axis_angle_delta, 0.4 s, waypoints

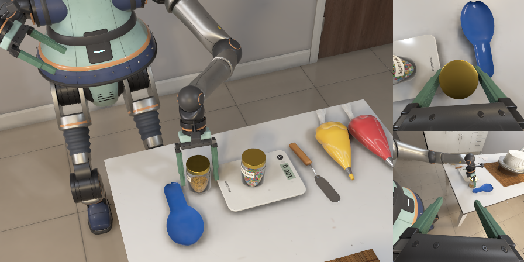R 306 -122 312, 34 76 -55, 92 -40 2, 80. L 590 176 40, 38 -4 -92, -10 -100 0, 80. Camera 1558 -74 1182, -70 18 -69, 28 96 -4

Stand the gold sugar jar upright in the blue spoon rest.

right position: 0.0 0.0 0.0
left position: 0.0 0.0 0.0; rotation: -0.46 -0.22 0.86 0.1; gripper: 5.6
